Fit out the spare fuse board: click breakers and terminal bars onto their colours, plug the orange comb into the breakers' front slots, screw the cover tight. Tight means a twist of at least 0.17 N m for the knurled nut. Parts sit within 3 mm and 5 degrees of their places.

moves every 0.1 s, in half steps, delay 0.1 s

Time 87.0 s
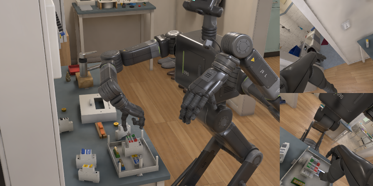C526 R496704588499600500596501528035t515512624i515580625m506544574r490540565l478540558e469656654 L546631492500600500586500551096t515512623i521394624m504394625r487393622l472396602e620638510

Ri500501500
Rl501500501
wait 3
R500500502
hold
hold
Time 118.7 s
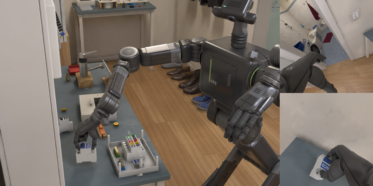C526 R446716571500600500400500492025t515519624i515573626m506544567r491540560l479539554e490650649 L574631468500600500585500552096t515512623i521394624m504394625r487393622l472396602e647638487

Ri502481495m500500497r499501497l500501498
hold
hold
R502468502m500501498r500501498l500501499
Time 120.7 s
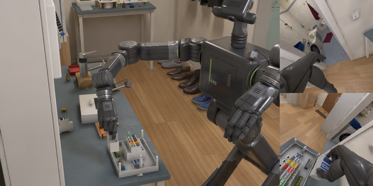C526 R477700570501600500537500407025t515519624i515573625m506545563r490542556l478541551e489651664 L573631468500600500585500552096t515512623i521394624m504394625r487393622l472396602e648638487

R549492502500414500500
R549492502500416498500
R549492502500416498500e506496428
R549492502500416500500e510494429
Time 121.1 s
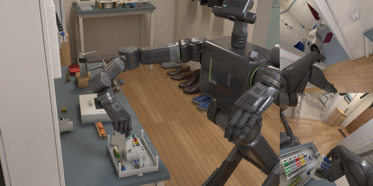C526 R487699570501600501583499444025t515519624i515573625m506545563r490542556l478541551e490652651 L573631468500600500585500552096t515512623i521394624m504394625r487393622l472396602e648638487

R547492502500414500500e514492427
R549494502500416500500e516494428
R545502502500420500500e517494436
R536524506500436500500
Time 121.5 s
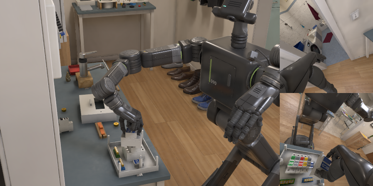C526 R497699570501600501600499500025t515519624i515573625m506545563r490542556l478541551e493651637 L574631468500600500585500552096t515512623i521394624m504394625r487393622l472396602e647638487

R524546508500454500500
R512566510500476498500
R504568510
R500562510500500500500
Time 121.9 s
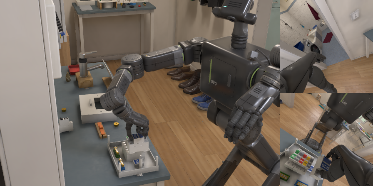C526 R501707571501600501596499528025t515519624i515573625m506545563r490542556l478541551e494655634 L574631468500600500585500552096t515512623i521394624m504394625r487393622l472396602e647638487

R499548508
R499530506
hold
hold
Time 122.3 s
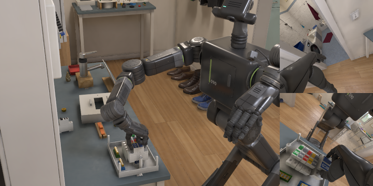C526 R500718572501600501596499528025t515519624i515573625m506545563r490542556l478541551e495661634 L573631468500600500585500552096t515512623i521394624m504394625r487393622l472396602e647638487

hold
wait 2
R500494502
Re499490496
hold
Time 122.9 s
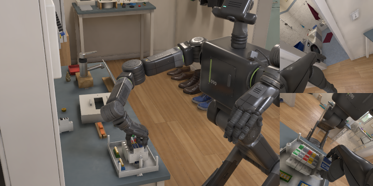C526 R500718572501600501596499528025t515519624i515573625m506545563r490542556l478541551e495660634 L573631468500600500585500552096t515512623i521394624m504394625r487393622l472396602e647638487

hold
hold
hold
hold
